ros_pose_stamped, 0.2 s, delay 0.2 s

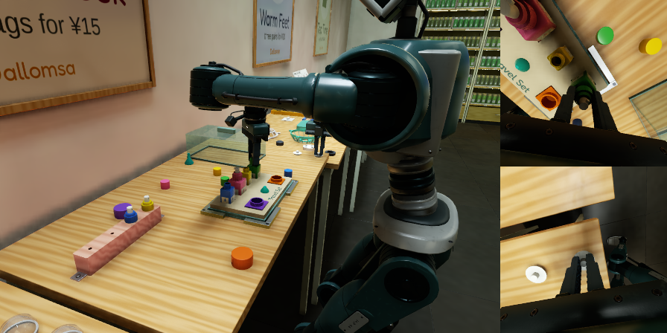R 307 -409 869, 0 0 -100, -99 -11 0, 10. L 411 -46 934, 1 0 -100, 74 -67 0, 27. Base. Camera -37 808 1283, 44 -82 -36, -88 -48 1
right_pose: {position: {x: 0.3072, y: -0.4087, z: 0.8686}, orientation: {x: -0.745, y: 0.667, z: 0.001, w: 0.000}}
right_gripper: {position: 0.0101}
left_pose: {position: {x: 0.4110, y: -0.0459, z: 0.9335}, orientation: {x: 0.913, y: 0.408, z: 0.003, w: 0.001}}
left_gripper: {position: 0.0274}
base: {forward: 0.0000, left: 0.0000, turn_left: 0.000}

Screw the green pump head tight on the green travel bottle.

right_pose: {position: {x: 0.3073, y: -0.4089, z: 0.8683}, orientation: {x: -0.745, y: 0.667, z: 0.001, w: 0.000}}
right_gripper: {position: 0.0069}
left_pose: {position: {x: 0.4100, y: -0.0472, z: 0.9314}, orientation: {x: 0.999, y: -0.034, z: 0.003, w: 0.003}}
left_gripper: {position: 0.0215}
